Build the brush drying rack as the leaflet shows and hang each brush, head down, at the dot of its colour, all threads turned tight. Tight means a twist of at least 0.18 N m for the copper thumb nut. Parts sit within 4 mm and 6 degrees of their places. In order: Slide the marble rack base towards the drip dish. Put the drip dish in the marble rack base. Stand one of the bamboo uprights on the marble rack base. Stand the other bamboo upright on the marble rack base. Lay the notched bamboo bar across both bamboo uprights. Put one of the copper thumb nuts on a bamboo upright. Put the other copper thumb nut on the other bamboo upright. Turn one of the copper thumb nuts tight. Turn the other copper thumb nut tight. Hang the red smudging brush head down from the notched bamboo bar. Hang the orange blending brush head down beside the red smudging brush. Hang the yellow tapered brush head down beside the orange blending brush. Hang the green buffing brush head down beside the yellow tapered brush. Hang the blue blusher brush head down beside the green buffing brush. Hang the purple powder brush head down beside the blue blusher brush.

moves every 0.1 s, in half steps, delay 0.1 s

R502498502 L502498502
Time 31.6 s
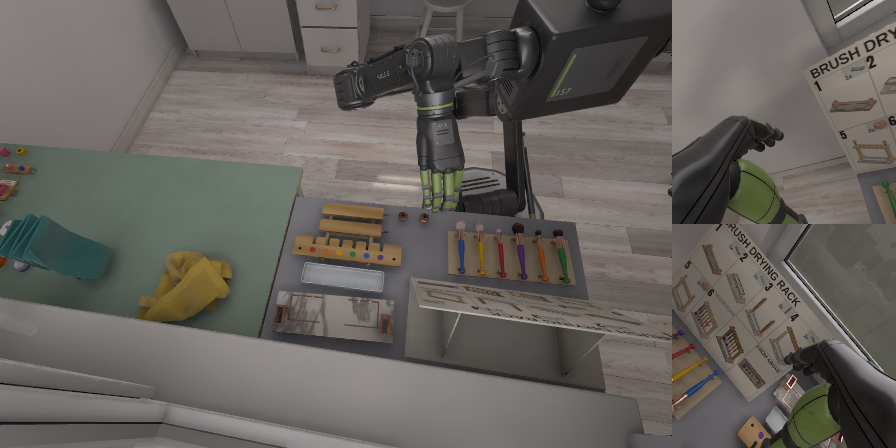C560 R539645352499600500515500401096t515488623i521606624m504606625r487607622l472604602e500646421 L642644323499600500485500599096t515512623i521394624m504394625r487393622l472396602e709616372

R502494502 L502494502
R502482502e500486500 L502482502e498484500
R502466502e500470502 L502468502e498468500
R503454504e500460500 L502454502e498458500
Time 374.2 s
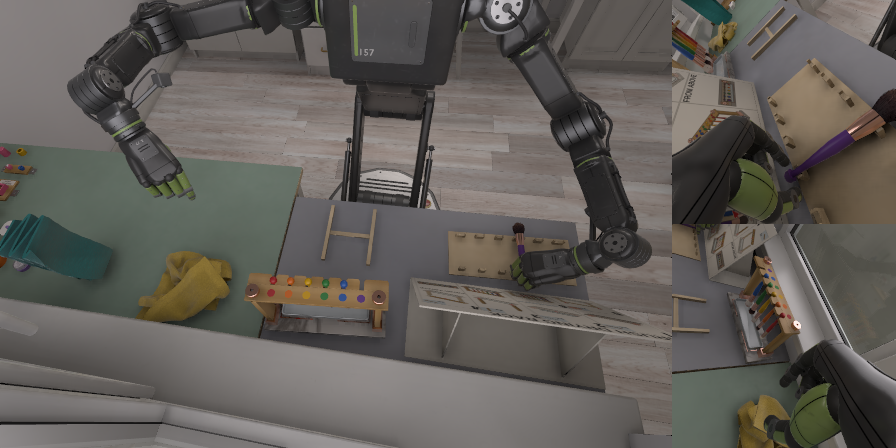C560 R409645357500600499564499423022t515521624i515572625m507544574r490540566l479539560e389616445 L597712324499600494599501486015t515474624i515432625m506456574r490460566l478461560e624660393

L502498502500498500500
hold
hold
Lt500495500i500504500
hold
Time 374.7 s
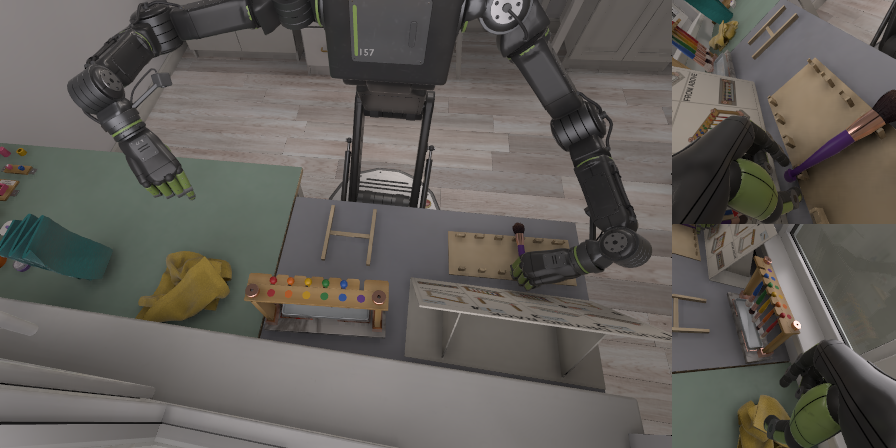C560 R409645357500600499564499423022t515521624i515572625m507544574r490540566l479539560e389616445 L597712324499600495599501487015t515474624i515432625m506456574r490460566l478461560e624660394

Lt500495500i500505500
Lt500496500i500505500
Lt500496500i500505500
Lt500496500i500505500
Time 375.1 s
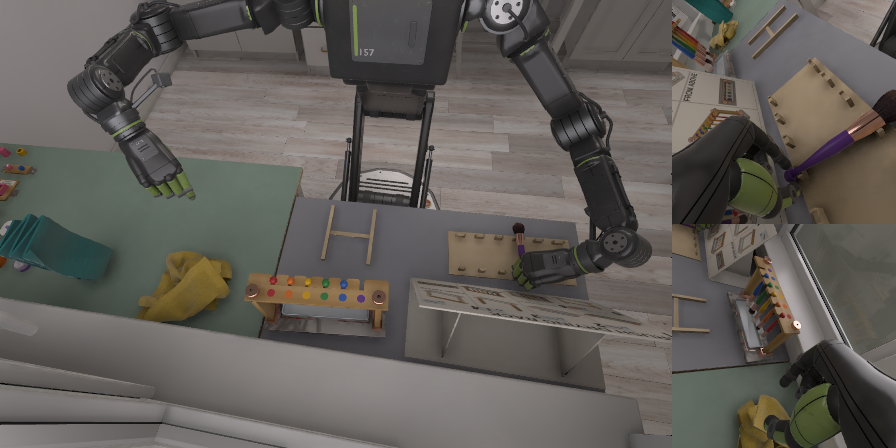C560 R409645357500600499564499423022t515521624i515572625m507544574r490540566l479539560e389616445 L597712324499600495599501487007t515468624i515438625m506456574r490460566l478461560e624660394

Lt500495500i501505500
Lt501497499i501504499
Lt501492497i501508497m500500497r500500497l501500497
Li501508497
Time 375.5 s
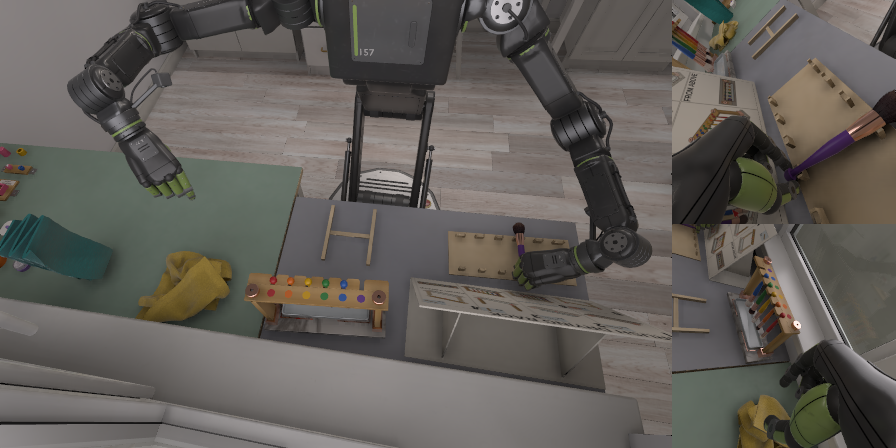C560 R409645357500600499564499423022t515521624i515572625m507544574r490540566l479539560e389616445 L597712324499600494599501487003t515466625i516440626m506456574r490460566l478461560e624660394

Lt500490497i501509497m500500497r500500497
Lm500500497r500500497l501500497
Lm500500497
L501492504494500501500m500500497r500500497
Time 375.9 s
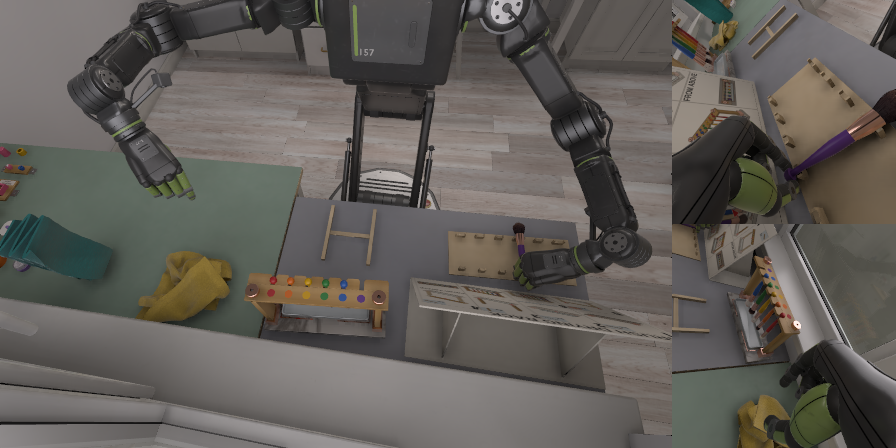C560 R409645357500600499564499423022t515521624i515572625m507544574r490540566l479539560e389616445 L597712324499600495599501487002t515466624i516441625m506456570r490460561l479461556e624660394

L501486506486500502500m500500497r500499497l500500498
L501476508478500503500
L502468512470500505500t501491497m500500497r500499497l500500498
L502464516466500505500
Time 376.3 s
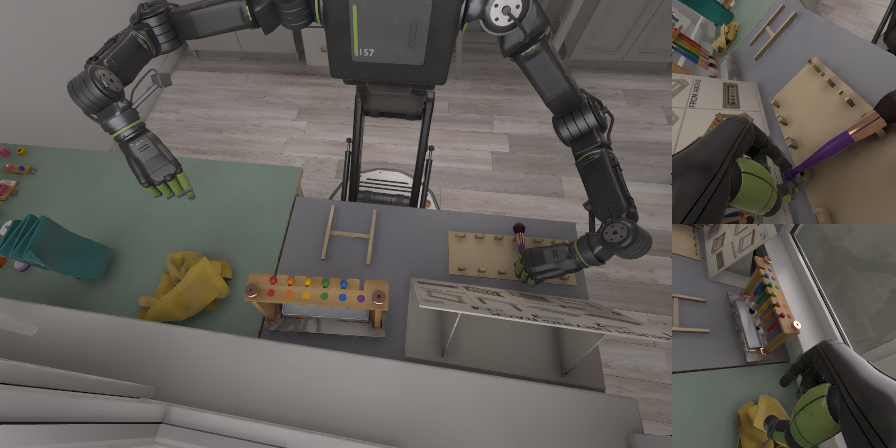C560 R409645356500600499564499423022t515521624i515572625m507544574r490540566l479539560e389616446 L597709325497598482599500487002t515466624i516441625m506456567r490459558l479461553e629661402

L503464518464500505500m500500497r500499498l500499498
L503464520462500506500
L503464522463502508500
L502464526463502508500m500499499r499498499l500499499
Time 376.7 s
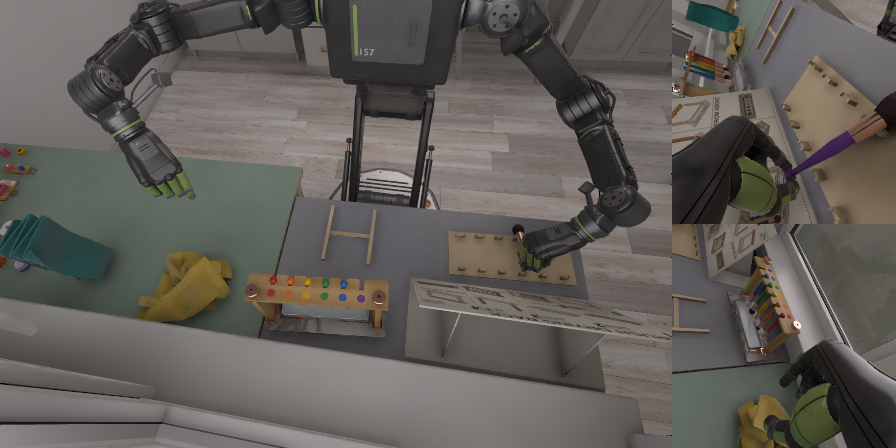C560 R409645357500600499564499423022t515521624i515572625m507544574r490540566l479539560e390616445 L597702327495591459599500487003t515466624i516441625m506456564r490458556l479460552e633662413

L502466528462500506500e495522576
L505466532462500506500
L505466536462500506500
L506468538462500506500
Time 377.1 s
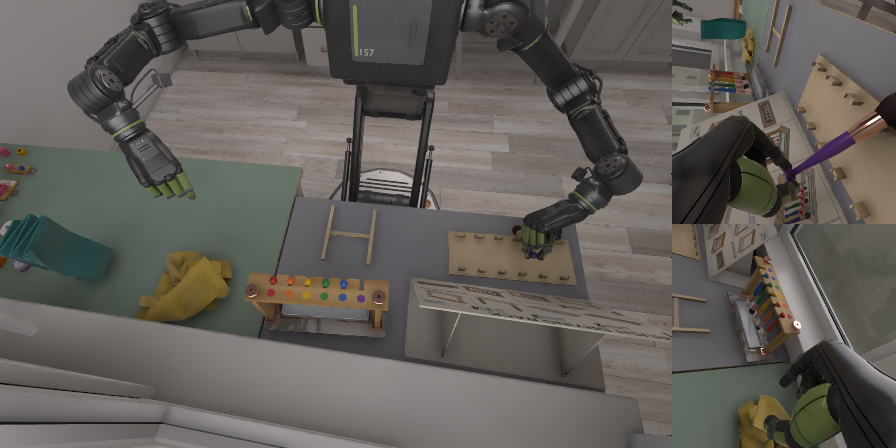C560 R409645357500600499564499423022t515521624i515572625m507544574r490540566l479539560e390616445 L598692333490573433599500486003t515466624i516441625m506455563r490457556l478459551e632667434

L506470538464500505500
L506472540462500506500
L506472538462500506500
L505466530462500506500
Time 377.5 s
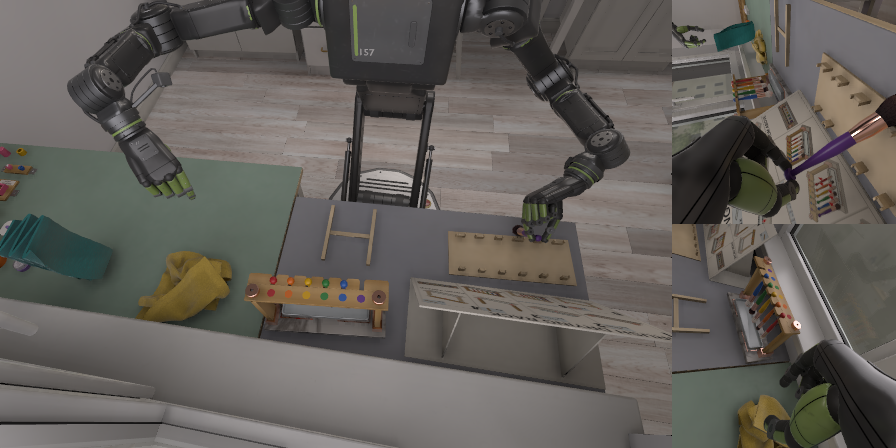C560 R409645357500600499564499423022t515521624i515572625m507544574r490540566l479539560e390616445 L599686340489554417599500487003t515466624i516441625m506455563r490457556l478459551e625670447

L502460516462500506500
L499456506464500505500
L490454498466500505500
L468462491473502506500
